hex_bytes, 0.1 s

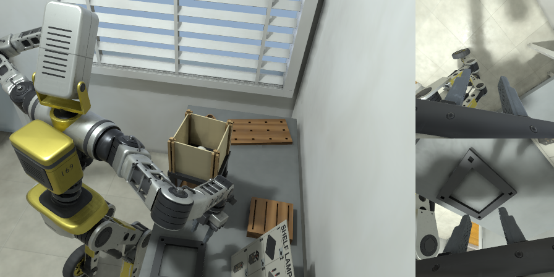R 24 1081 634, -28 93 -23, 74 6 -68, 45. L -504 890 1226, 0 100 -1, 90 1 44, 46. Base. Camera 1245, 3 70 71, 100 -5 0

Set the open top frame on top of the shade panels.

80B84191F75683166C7FF800800800800800800961800800800
